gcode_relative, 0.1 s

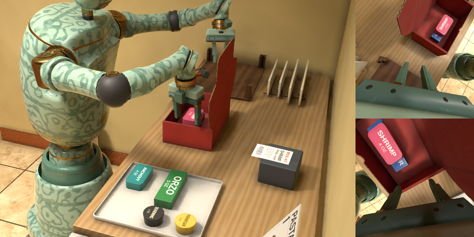R 520 -111 113, 5 7 -100, 94 -35 2, 71. L 553 270 178, 13 -41 -90, -96 -29 0, 32. Base. Camera 830 -1368 832, -23 84 -49, 96 27 2

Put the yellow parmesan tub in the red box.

T1 G91 G1 X3.0 Y-24.0 Z-0.3 A0.6 B-0.4 C-2.6 S71.9
